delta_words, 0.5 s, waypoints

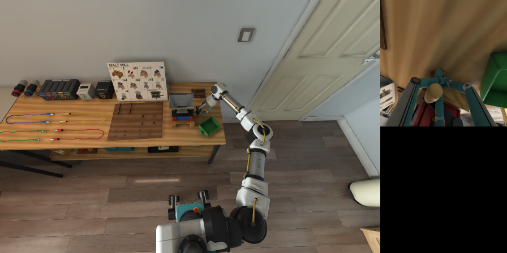R 64 944 624, -52 85 -5, 5 -2 -100, 22, tips 0 11 195, -23 -1 191, 6 -17 194. Base. Camera 979, 0 88 47, 100 0 0

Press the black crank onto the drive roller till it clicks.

R right 4 up 2 near 1 tipaway 0 close 16t500492503i513502506m498507502 B500501500
